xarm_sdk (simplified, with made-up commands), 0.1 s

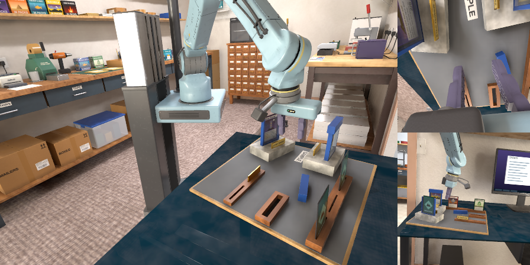R 384 -446 121, 9 15 -99, 85 -52 0, 36. Base. Camera 281 -1010 359, -20 90 -40, 98 18 -7
arm.set_servo_cartesian([384.3, -445.7, 121.3, -179.8, -9.9, 58.5])
arm.set_gripper_position(425)
base.move(0.0, 0.0, 0.0)

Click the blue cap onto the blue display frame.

arm.set_servo_cartesian([392.8, -488.8, 98.4, -180.1, -14.8, 65.2])
base.move(0.1, 0.1, 0.0)
